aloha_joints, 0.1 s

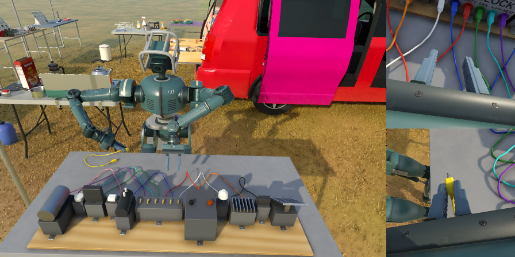R joints 69 86 -92 122 -44 50 -84, 319 -204 76, -3 83 -56, 100 2 -1, 12. L joints 116 26 -126 113 -122 59 101, 528 101 117, 64 0 -77, 0 -100 0, 42. Torso joints 312. Base. Camera 1411 193 894, -85 0 -52, -1 100 2
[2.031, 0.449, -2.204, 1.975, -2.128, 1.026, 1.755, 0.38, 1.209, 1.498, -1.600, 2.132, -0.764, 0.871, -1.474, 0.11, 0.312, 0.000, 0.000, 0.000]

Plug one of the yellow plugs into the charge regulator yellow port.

[2.030, 0.450, -2.205, 1.975, -2.128, 1.025, 1.755, 0.38, 1.265, 1.520, -1.526, 2.179, -0.725, 0.915, -1.374, 0.00, 0.312, 0.000, 0.000, 0.000]
